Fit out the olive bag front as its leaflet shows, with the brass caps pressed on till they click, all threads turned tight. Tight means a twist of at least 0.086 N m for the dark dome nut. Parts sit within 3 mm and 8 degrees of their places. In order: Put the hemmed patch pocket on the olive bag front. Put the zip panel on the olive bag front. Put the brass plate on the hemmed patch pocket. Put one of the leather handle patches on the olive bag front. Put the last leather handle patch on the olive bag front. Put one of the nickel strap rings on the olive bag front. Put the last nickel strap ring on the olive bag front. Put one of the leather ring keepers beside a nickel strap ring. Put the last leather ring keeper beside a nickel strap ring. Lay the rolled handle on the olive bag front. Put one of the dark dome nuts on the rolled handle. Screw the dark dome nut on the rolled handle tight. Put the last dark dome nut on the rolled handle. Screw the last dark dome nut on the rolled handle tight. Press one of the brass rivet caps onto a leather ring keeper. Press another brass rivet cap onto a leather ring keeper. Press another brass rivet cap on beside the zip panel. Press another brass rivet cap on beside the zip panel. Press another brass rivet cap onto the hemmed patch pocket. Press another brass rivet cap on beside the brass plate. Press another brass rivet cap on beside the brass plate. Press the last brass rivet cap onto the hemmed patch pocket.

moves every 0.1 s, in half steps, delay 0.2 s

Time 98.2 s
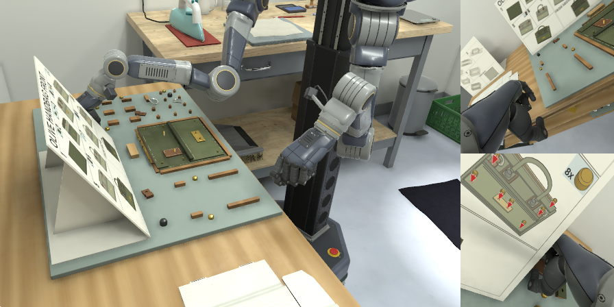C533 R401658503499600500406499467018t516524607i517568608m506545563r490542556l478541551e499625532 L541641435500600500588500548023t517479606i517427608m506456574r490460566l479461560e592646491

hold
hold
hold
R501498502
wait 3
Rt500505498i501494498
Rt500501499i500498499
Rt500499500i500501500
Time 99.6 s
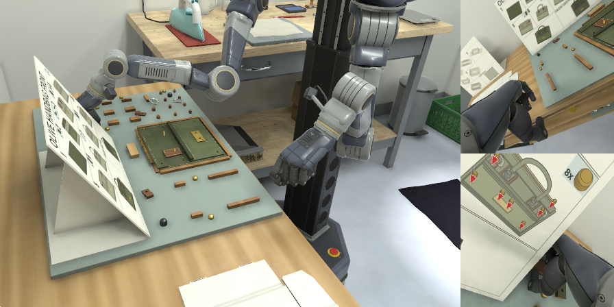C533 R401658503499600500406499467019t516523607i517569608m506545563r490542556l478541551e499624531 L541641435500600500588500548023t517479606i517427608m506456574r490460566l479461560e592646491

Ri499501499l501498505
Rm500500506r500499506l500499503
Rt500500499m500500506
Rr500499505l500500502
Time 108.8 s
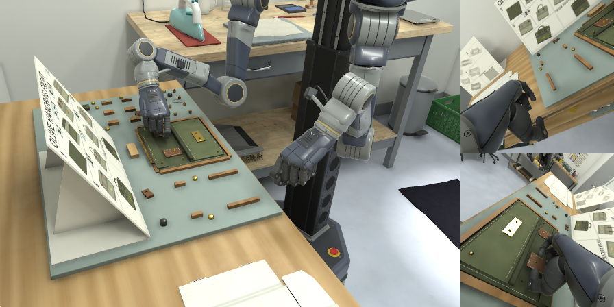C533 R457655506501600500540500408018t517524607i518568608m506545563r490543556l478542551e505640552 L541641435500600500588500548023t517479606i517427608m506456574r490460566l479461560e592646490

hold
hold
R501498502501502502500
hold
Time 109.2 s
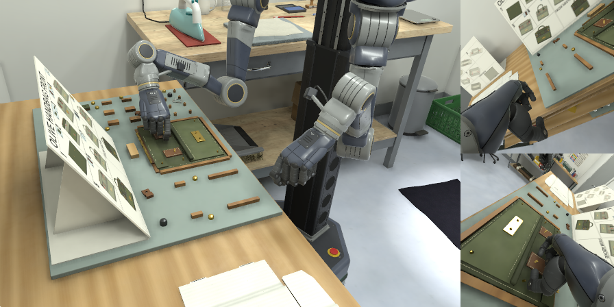C533 R457657506501600500540500408018t517524607i518568608m506545563r490543556l478542551e505640552 L541641435500600500588500548023t517479606i517427608m506456574r490460566l479461560e592646490

hold
R501500502t500505498i501493498
Rt500502499i500498499
Rt500499500i500501500
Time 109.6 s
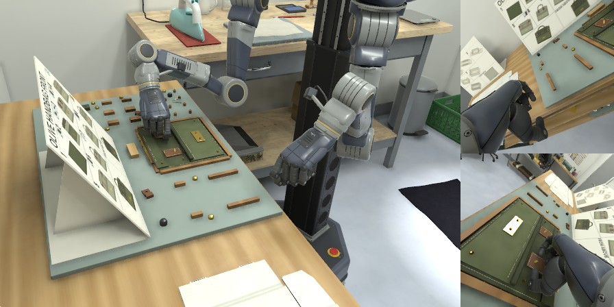C533 R457657506500600501539501408018t517524607i518568608m506545563r490543556l478542551e506640553 L541641435500600500588500548023t517479606i517427608m506456574r490460566l479461560e592646490

Rt500497500i500502500
Rt500496501i500504500
Rt500497500
Rt499499500i499503500m500499505r500499502l500500502
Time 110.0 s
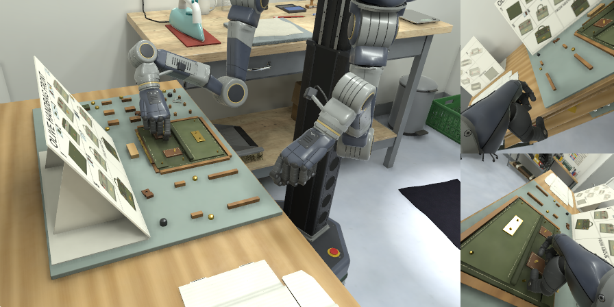C533 R457657506500600501539501408019t517523607i518569608m506545563r490543556l478542551e506640553 L541641435500600500588500548023t517479606i517427608m506456574r490460566l479461560e592646490

Rm500498507r500498506l501498505
Rt499501499m500498508r500499505l500499503
Rm500500506r500499503l501498505
Rr500500502
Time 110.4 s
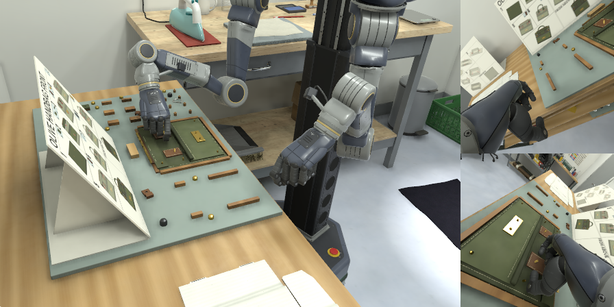C533 R457657506500600501539501408023t517520607i517572608m506544565r490542557l478542552e506640553 L541641435500600500588500548023t517479606i517427608m506456574r490460566l479461560e592646490

Rr500500502
Rr500500502
R501498502r500500502
R501494502
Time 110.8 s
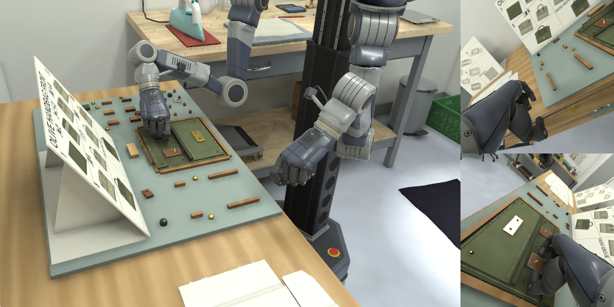C533 R457657506500600501539501408022t516521606i517573608m506543573r490541563l478539558e506640553 L541641435500600500588500548023t517479606i517427608m506456574r490460566l479461560e592646490

R501488502m500500501r500500502l500500501
R500482504
R498478510498504501500m500500501
R493478528497514503500m500500501r500499501l501500501
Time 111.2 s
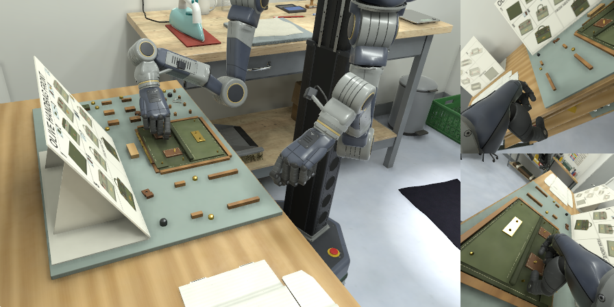C533 R457655507500600501539501408022t516521606i517573608m506543573r490541565l478539558e505640552 L541641435500600500588500548023t517479606i517427608m506456574r490460566l479461560e592646490

R486484551496526506500
R480492575498542510500
R474496596498552514500
R471498604499556516500
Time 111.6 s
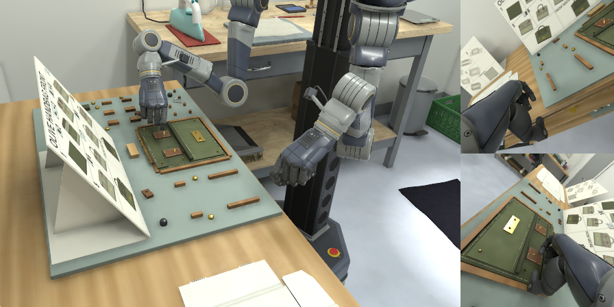C533 R454651514496600499524500403022t516521606i517573608m506543574r490540566l479539560e506641554 L541641435500600500588500548023t517479606i517427608m506456574r490460566l479461560e592646490

R471500604500556515500
R470502602502556514500
R469500600505558515500
R470500598507556515500
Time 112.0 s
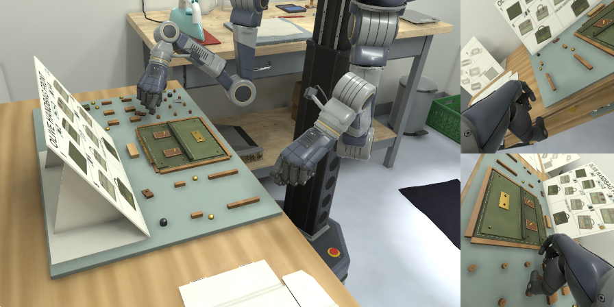C533 R447651537485599502481499402022t516521606i517573608m506543574r490540566l479539560e514646568 L541641436500600500588500548023t517479606i517427608m506456574r490460566l479461560e592646490

R473500590506550513500
R480500567504538509500
R487500543505524506500
R494500520503512503500
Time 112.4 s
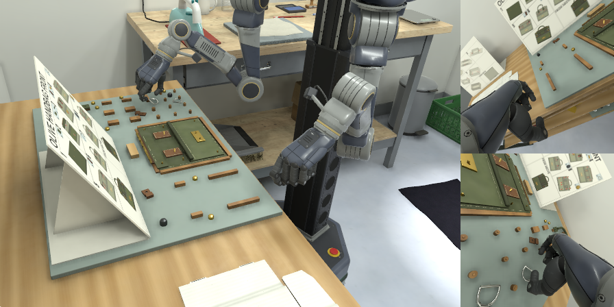C533 R440651558478597513444499417022t516521606i517573608m506543574r490540566l479539560e522647581 L541641436500600500588500548023t517479606i517427608m506456574r490460566l479461560e592646490

R499500507
hold
hold
R502500499t501504500i500495499
R504502498499498503500t501512500i501488500
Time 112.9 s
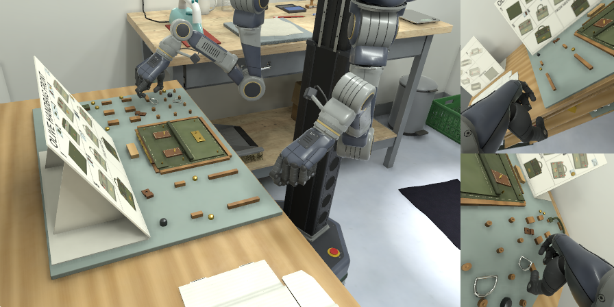C533 R439651562478596517438499422022t516521606i517573608m506543574r490540566l479539560e524647583 L541641435500600500588500548023t517479606i517427608m506456574r490460566l479461560e592646490

R504504498t501510500i501491500
R504504498496498502500t500503499i500498499m500500499r500500499l500500499
R505506497496498502500t500496500i500497500m499500500r500501500l500499500
R505508497497498503500t500503500m500500501l500499500
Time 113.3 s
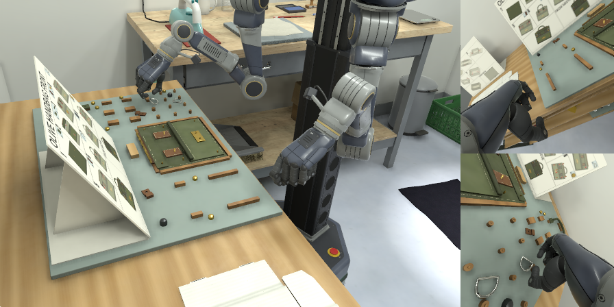C533 R439651561477596516439498421008t517531606i518563608m506543574r490540566l479539560e525647585 L541641435500600500588500548023t517479606i517427608m506456574r490460566l479461560e592646490

R505506497497498503500t500500499i501494498m500500499r500500499l500500499
R504506498t500501500i500498500m500500501r500500501l500501500
R503506497497500503500t500501500i500498499r500499500e509496524
R504508498497498503500t501506498i501494498m500500499r500500499l501500499e512494530
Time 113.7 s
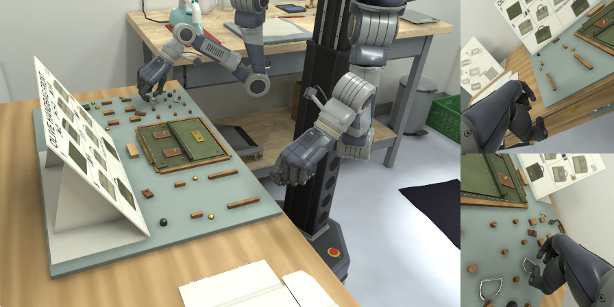C533 R440653560475596514440495420006t517530606i518560607m506543574r490540565l478539559e529646590 L541641436500600500588500548023t517479606i517427608m506456574r490460566l479461560e592646490

R504510500t500502500i500501500m500501500r500500501l501500500e511494524
R503514501498500501500t500503499i500498499r500501500e510494517
R500514500t500499502i499504502m500500501r500500501l500500501e509494514
R500510500t500500501
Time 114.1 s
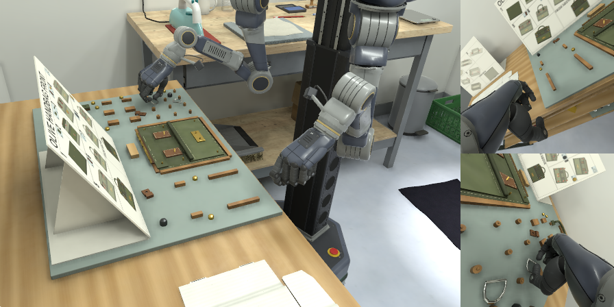C533 R440655560473596512440493420002t518534605i519557606m506543573r490540565l479539559e531645595 L541641435500600500588500548023t517479606i517427608m506456574r490460566l479461560e592646490

hold
hold
hold
Rt500505500i501495500
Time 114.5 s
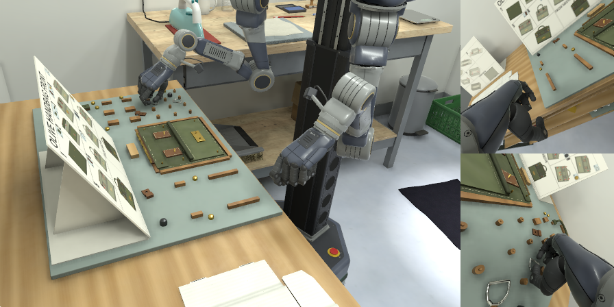C533 R440657560473596512440493420004t517533606i518561608m506543574r490540566l479539559e532644597 L541641435500600500588500548023t517479606i517427608m506456574r490460566l479461560e592645491

hold
Ri501495500
Ri500495500
Ri500495500
Rt500501500
